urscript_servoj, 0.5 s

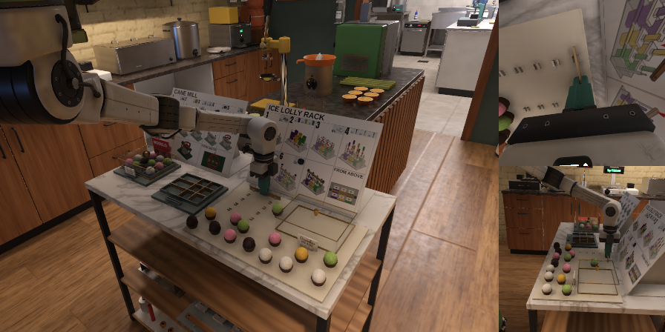R joints -44 64 91 45 -72 -71 73, 900 155 843, 0 0 -100, 97 23 0, 2. Torso joints 548. Base. Camera 279 -555 1450, 55 69 -47, 77 -64 -4
servoj([-0.7679, 1.1177, 1.5920, 0.7784, -1.2543, -1.2408, 1.2690])
rq_move(249)
set_torso([0.548])
set_base([0.000, 0.000, 0.0000])

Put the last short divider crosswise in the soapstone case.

servoj([-0.9223, 1.1804, 1.6229, 0.9924, -1.2609, -1.3197, 0.9593])
rq_move(255)
set_base([0.000, 0.000, 0.0001])
